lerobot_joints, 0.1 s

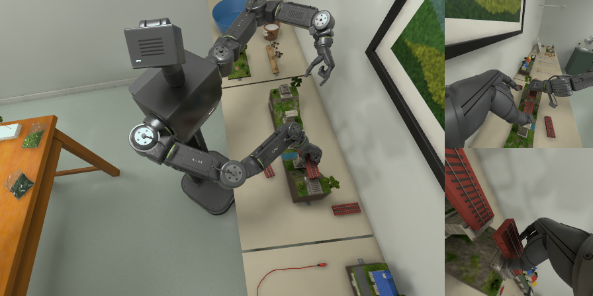R joints 70 -11 -91 68 22 -75 34, 559 162 207, 39 -42 -82, 73 68 0, 25, tips 13 13 104, 12 62 105, 5 37 53, -9 36 47, -18 36 43. L joints 83 102 -74 107 138 -62 3, 401 374 433, -12 -70 -71, -98 17 0, 37, tips 12 -6 105, 12 -73 106, 6 -36 62, -9 -33 55, -18 -33 50. Torso joints 883. Base. Camera 530 -290 1115, -33 29 -90, 80 59 -10
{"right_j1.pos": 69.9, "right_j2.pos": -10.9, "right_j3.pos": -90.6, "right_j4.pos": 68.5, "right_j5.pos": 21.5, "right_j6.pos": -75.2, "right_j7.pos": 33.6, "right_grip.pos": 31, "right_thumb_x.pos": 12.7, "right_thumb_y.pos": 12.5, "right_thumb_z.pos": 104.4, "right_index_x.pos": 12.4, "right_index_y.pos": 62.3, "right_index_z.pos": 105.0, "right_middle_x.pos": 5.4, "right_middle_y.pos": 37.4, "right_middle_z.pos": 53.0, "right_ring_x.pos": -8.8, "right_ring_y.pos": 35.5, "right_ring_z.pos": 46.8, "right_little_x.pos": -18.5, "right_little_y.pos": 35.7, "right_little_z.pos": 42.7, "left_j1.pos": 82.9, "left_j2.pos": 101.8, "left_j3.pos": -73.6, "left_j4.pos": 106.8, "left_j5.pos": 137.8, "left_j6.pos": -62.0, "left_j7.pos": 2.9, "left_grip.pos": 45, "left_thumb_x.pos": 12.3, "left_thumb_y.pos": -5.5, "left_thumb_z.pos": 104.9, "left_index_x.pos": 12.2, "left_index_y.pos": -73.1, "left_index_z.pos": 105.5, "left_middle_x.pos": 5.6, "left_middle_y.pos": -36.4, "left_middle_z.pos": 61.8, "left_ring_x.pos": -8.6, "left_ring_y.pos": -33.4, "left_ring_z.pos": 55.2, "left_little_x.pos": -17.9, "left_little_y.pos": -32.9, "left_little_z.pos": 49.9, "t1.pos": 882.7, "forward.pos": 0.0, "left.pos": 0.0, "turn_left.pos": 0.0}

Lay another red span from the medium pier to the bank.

{"right_j1.pos": 68.5, "right_j2.pos": -12.6, "right_j3.pos": -91.5, "right_j4.pos": 65.1, "right_j5.pos": 20.1, "right_j6.pos": -73.6, "right_j7.pos": 34.8, "right_grip.pos": 12, "right_thumb_x.pos": 13.7, "right_thumb_y.pos": 31.2, "right_thumb_z.pos": 101.2, "right_index_x.pos": 14.6, "right_index_y.pos": 45.1, "right_index_z.pos": 100.9, "right_middle_x.pos": 5.5, "right_middle_y.pos": 37.0, "right_middle_z.pos": 53.2, "right_ring_x.pos": -8.5, "right_ring_y.pos": 35.3, "right_ring_z.pos": 47.0, "right_little_x.pos": -18.0, "right_little_y.pos": 35.2, "right_little_z.pos": 43.1, "left_j1.pos": 82.9, "left_j2.pos": 101.7, "left_j3.pos": -73.6, "left_j4.pos": 106.9, "left_j5.pos": 137.7, "left_j6.pos": -61.9, "left_j7.pos": 3.0, "left_grip.pos": 46, "left_thumb_x.pos": 12.3, "left_thumb_y.pos": -5.7, "left_thumb_z.pos": 104.9, "left_index_x.pos": 12.2, "left_index_y.pos": -73.3, "left_index_z.pos": 105.5, "left_middle_x.pos": 5.6, "left_middle_y.pos": -36.4, "left_middle_z.pos": 61.9, "left_ring_x.pos": -8.6, "left_ring_y.pos": -33.4, "left_ring_z.pos": 55.1, "left_little_x.pos": -17.6, "left_little_y.pos": -32.8, "left_little_z.pos": 50.0, "t1.pos": 882.8, "forward.pos": 0.0, "left.pos": 0.0, "turn_left.pos": 0.0}
